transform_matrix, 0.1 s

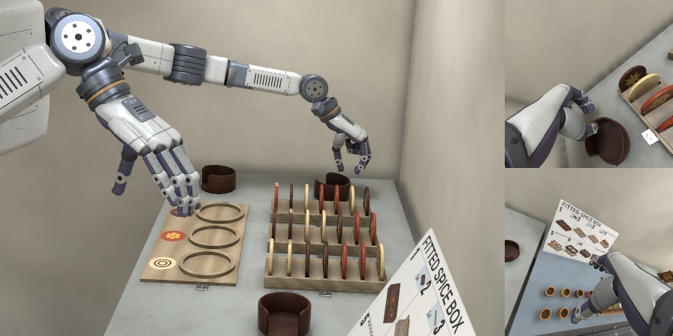R 587 -215 1138, 0 0 -100, 100 0 0, 96, tips 15 -12 123, 21 106 124, 4 106 125, -13 107 122, -28 104 102. L 565 710 889, 0 -1 -100, -95 -32 1, 25, tips 15 -27 125, 23 -67 125, 6 -67 125, -10 -40 66, -22 -39 60. Base. Camera 1105 -1005 1511, -40 85 -33, 90 44 2
right matrix: 0.000 1.000 0.000 0.587 1.000 0.000 -0.001 -0.215 -0.001 0.000 -1.000 1.138; gripper: 0.096; thumb: 0.015 -0.012 0.123; index: 0.021 0.106 0.124; middle: 0.004 0.106 0.125; ring: -0.013 0.107 0.122; little: -0.028 0.104 0.102
left matrix: 0.315 -0.949 -0.002 0.565 -0.949 -0.315 -0.010 0.710 0.009 0.005 -1.000 0.889; gripper: 0.025; thumb: 0.015 -0.027 0.125; index: 0.023 -0.067 0.125; middle: 0.006 -0.067 0.125; ring: -0.010 -0.040 0.066; little: -0.022 -0.039 0.060
base: 0.000 0.000 0.000

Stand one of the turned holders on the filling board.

right matrix: 0.000 1.000 0.000 0.587 1.000 0.000 0.000 -0.215 0.000 0.000 -1.000 1.137
left matrix: 0.322 -0.947 -0.001 0.567 -0.947 -0.322 -0.005 0.717 0.004 0.002 -1.000 0.879; gripper: 0.026; little: -0.021 -0.039 0.060
